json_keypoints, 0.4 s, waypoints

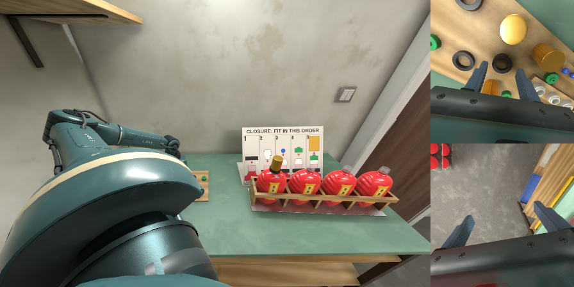R 377 -299 343, 0 0 -100, 0 100 0, 110. L 207 601 54, 0 0 -100, -98 20 0, 52. Base. Head 56 32. Camera 79 74 586, 47 70 -54, 83 -56 0
{"right": {"points": [377.1, -298.5, 462.8, 377.0, -363.6, 342.9, 377.2, -233.6, 342.8]}, "left": {"points": [207.1, 601.0, 174.1, 171.6, 608.2, 54.1, 242.1, 593.8, 54.0]}, "base": [0.0, 0.0, 0.000], "head": [0.977, 0.566]}

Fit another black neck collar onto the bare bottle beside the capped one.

{"right": {"points": [377.0, -298.5, 463.4, 376.9, -363.5, 343.5, 377.2, -233.5, 343.4]}, "left": {"points": [206.8, 601.1, 143.5, 171.7, 608.4, 23.4, 242.2, 594.1, 23.5]}, "base": [0.1, 0.0, 0.000]}
